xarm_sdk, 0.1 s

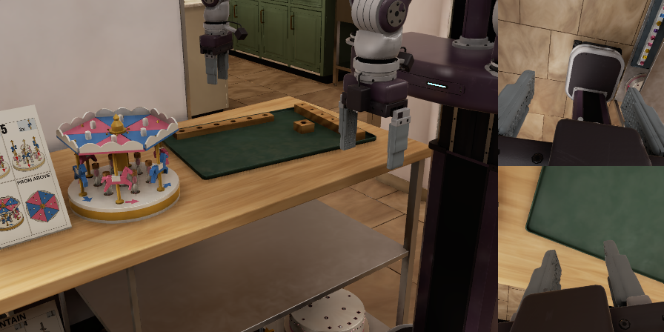R 263 -576 1050, 1 -2 -100, -89 -45 0, 48. L 439 167 1107, 0 0 -100, 0 -100 0, 94. Base. Camera 1107 773 1466, -53 -75 -40, -81 58 -2
right.set_servo_cartesian([262.9, -576.1, 1049.7, -179.9, -1.2, -63.3])
right.set_gripper_position(433)
left.set_servo_cartesian([439.3, 167.1, 1107.3, -179.9, 0.1, 0.0])
left.set_gripper_position(850)
base.move(0.0, 0.0, 0.0)

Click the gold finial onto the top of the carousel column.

right.set_servo_cartesian([232.6, -580.7, 1042.9, -180.4, 0.3, -66.3])
left.set_servo_cartesian([439.2, 167.3, 1107.2, -179.9, 0.2, 0.0])
